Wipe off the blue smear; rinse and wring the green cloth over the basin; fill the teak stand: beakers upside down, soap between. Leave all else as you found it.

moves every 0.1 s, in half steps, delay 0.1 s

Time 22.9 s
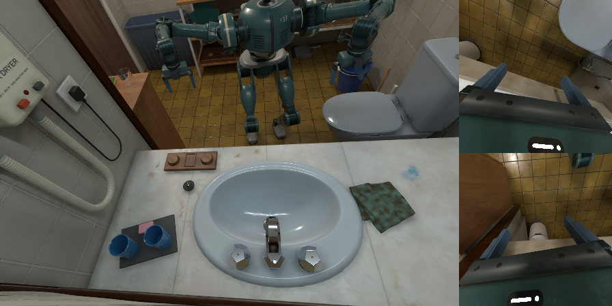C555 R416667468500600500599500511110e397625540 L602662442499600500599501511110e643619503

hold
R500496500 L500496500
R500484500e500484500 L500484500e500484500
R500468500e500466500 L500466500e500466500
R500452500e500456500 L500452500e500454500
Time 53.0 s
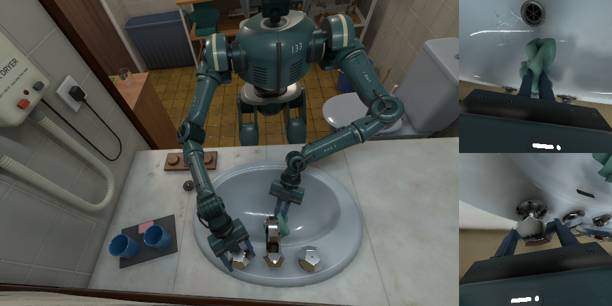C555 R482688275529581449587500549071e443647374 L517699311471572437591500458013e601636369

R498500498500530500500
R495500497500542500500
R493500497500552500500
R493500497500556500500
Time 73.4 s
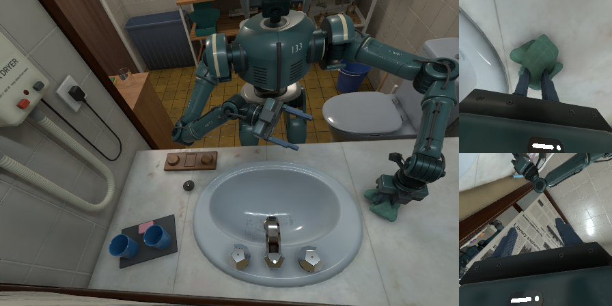C555 R534620342586509449549455575078e431660389 L604689319500600500596500473027e635620385

L500500500
hold
hold
hold
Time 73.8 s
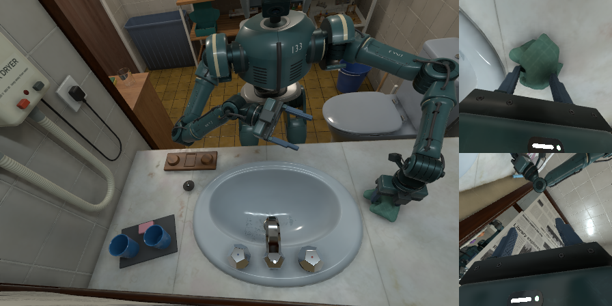C555 R534620342586509449549455575078e431660389 L604689319500600500596500473059e635620385

hold
hold
hold
hold
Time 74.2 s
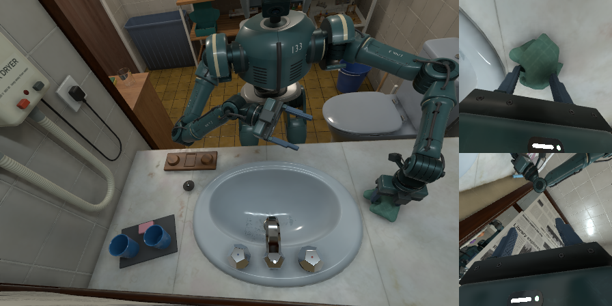C555 R534620342586509449549455575078e431660389 L604689319500600500596500473059e635620385

L500486500
Re498500500 L500466500e502478502
L502436500498498500500
L504416497496498501523
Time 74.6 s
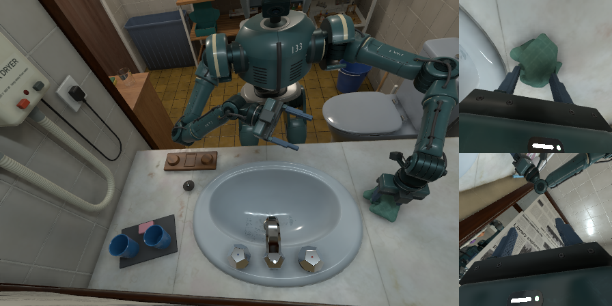C555 R534620342586509449549455575078e431660389 L604686318500600500596500473059e636618385

L513414493486494503500
L522424488474490503500
L531436484462484505500
L537446481456482506500
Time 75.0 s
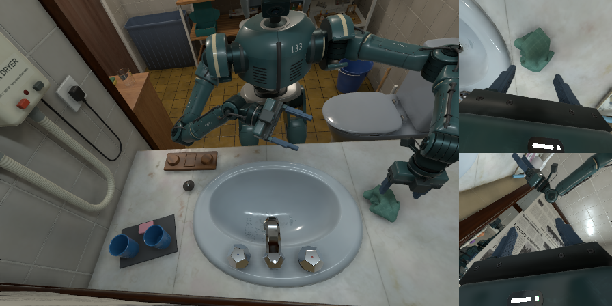C555 R534620342586509449549455575078e430660389 L607669317499599490597499478082e640612390

L537452481454482507500
L533456481458484506500e535494552
L524466485470488504500e524496540
L517480491482492501500
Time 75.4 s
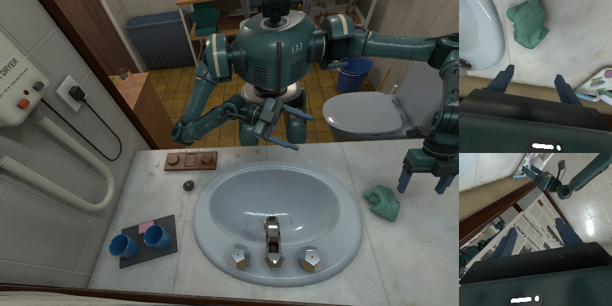C555 R534620342586509450549455575078e430660389 L614658313498591459600498491082e649611402

L507492497490498502500
L502498500496500501500
hold
hold
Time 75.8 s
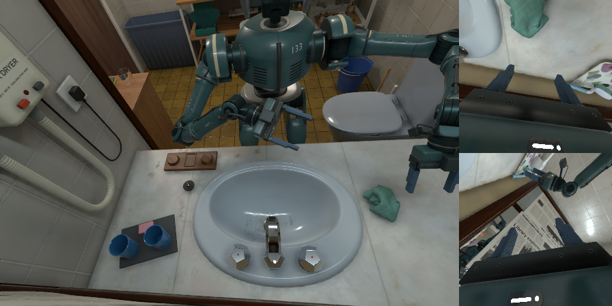C555 R534620342586509449549455575078e430660389 L616655312498587451600499494082e651611406

hold
hold
B499499496
B498496483
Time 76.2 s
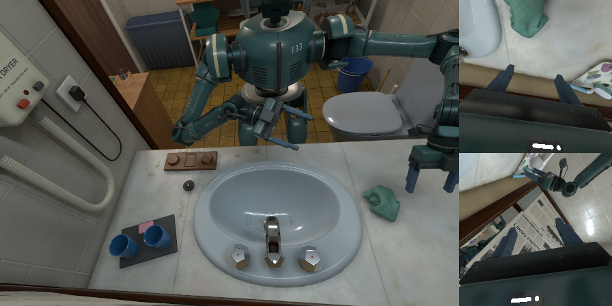C555 R534620342586509449549455575078e431660389 L616655312499587451600498494082e651611405

B497492466
B496488449
B495484438
B494483432
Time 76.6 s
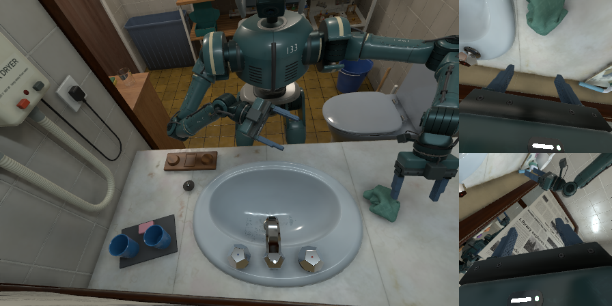C555 R522620343581509442555455570078e422660398 L601656306494587451599499485082e644611396

B494483433
B494486439
B496488450
B497492466
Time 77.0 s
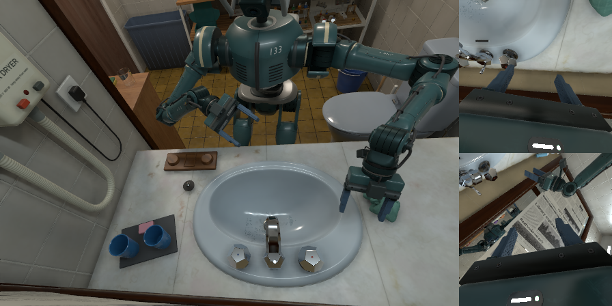C555 R493620349569509428567455558078e407660422 L564656297485587453594498467082e623611377

B499496484
B500498489
B502496479
B504492461
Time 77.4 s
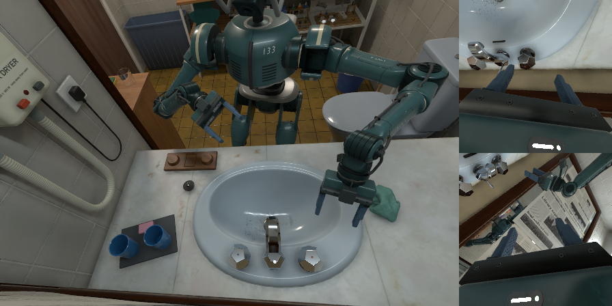C555 R484620352563509423571455554078e402660431 L551655296482587454592498460082e615611371

B505488445
B506486435
B506485431
B505485432
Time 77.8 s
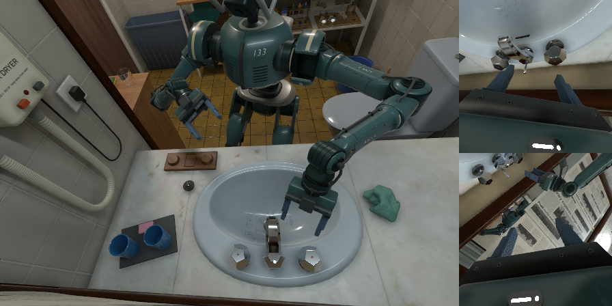C555 R464620357552509415578455543078e394660447 L522656292475587458585498447082e597611357

B505487438
B504489449
B503493464
B501496481
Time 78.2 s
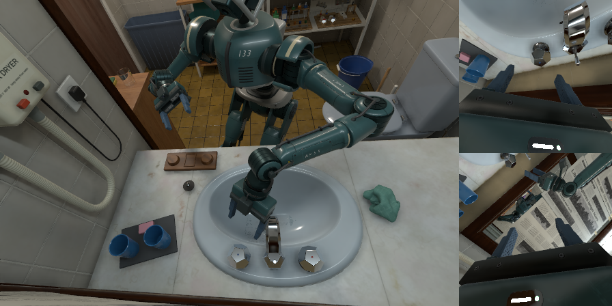C555 R440620368535509407585455528078e388660469 L485655293468587463574498433082e571611344

B501498489
B504497482
B507494464
B509491447
